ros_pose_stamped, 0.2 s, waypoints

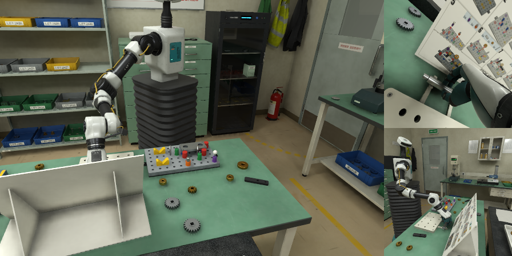R 431 -670 27, 0 0 -100, 87 -49 0, 14, tips 15 31 124, 24 60 125, 6 61 125, -10 40 62, -21 39 56. Base. Camera 1146 -947 624, -62 64 -45, 71 71 3
pose: {position: {x: 0.4312, y: -0.6701, z: 0.0271}, orientation: {x: -0.864, y: -0.504, z: -0.001, w: 0.001}}
gripper: {position: 0.0142}
thumb: {thumb_x: 0.0151, thumb_y: 0.0312, thumb_z: 0.1240}
index: {index_x: 0.0243, index_y: 0.0602, index_z: 0.1254}
middle: {middle_x: 0.0059, middle_y: 0.0605, middle_z: 0.1250}
ring: {ring_x: -0.0097, ring_y: 0.0398, ring_z: 0.0621}
little: {little_x: -0.0207, little_y: 0.0393, little_z: 0.0559}
base: {forward: 0.0000, left: 0.0000, turn_left: 0.000}

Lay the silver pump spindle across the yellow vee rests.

pose: {position: {x: 0.4318, y: -0.6624, z: 0.0427}, orientation: {x: -0.836, y: -0.548, z: -0.001, w: 0.002}}
gripper: {position: 0.0000}
thumb: {thumb_x: 0.0181, thumb_y: 0.0576, thumb_z: 0.1139}
index: {index_x: 0.0218, index_y: 0.0462, index_z: 0.1205}
middle: {middle_x: 0.0053, middle_y: 0.0482, middle_z: 0.1194}
ring: {ring_x: -0.0097, ring_y: 0.0397, ring_z: 0.0591}
little: {little_x: -0.0199, little_y: 0.0392, little_z: 0.0546}
base: {forward: 0.0002, left: 0.0000, turn_left: 0.000}
